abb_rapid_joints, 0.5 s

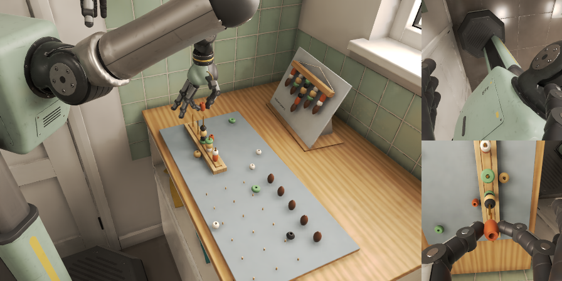R joints -16 120 15 129 -69 21 7, 383 -388 184, -2 1 -100, -70 72 2, 13, tips 0 -17 144, 23 78 145, 0 14 146, -23 86 142. L joints 162 -12 -95 82 -65 84 -127, 226 -169 481, -22 3 -98, -82 -55 17, 126, tips 0 76 145, 23 -74 147, 0 -74 147, -23 -74 147. Torso joints 755. Camera -411 -705 728, 73 27 -63, 35 -94 1
T_ROB_R: MoveAbsJ [-15.7,120.1,14.7,128.7,-68.8,21.3,6.5], vmax, fine, tool0;
T_ROB_R: g_MoveTo 13.3;
T_ROB_R: Set_thumb [0.0,-17.1,144.1];
T_ROB_R: Set_index [23.0,78.1,145.2];
T_ROB_R: Set_middle [0.0,13.9,145.6];
T_ROB_R: Set_ring [-23.0,86.0,142.0];
T_ROB_L: MoveAbsJ [161.6,-11.5,-94.8,82.0,-65.3,84.3,-126.5], vmax, fine, tool0;
T_ROB_L: g_MoveTo 126.1;
T_ROB_L: Set_thumb [0.0,75.7,144.9];
T_ROB_L: Set_index [23.0,-74.1,146.5];
T_ROB_L: Set_middle [0.0,-74.1,146.5];
T_ROB_L: Set_ring [-23.0,-74.1,146.5];
Set_torso [755.2];

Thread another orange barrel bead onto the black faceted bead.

T_ROB_R: MoveAbsJ [-17.8,119.1,13.8,127.2,-67.4,21.2,5.0], vmax, fine, tool0;
T_ROB_R: g_MoveTo 0.0;
T_ROB_R: Set_thumb [0.0,-11.1,141.6];
T_ROB_R: Set_index [23.0,78.0,145.2];
T_ROB_R: Set_middle [0.0,3.6,141.3];
T_ROB_R: Set_ring [-23.0,89.0,139.9];
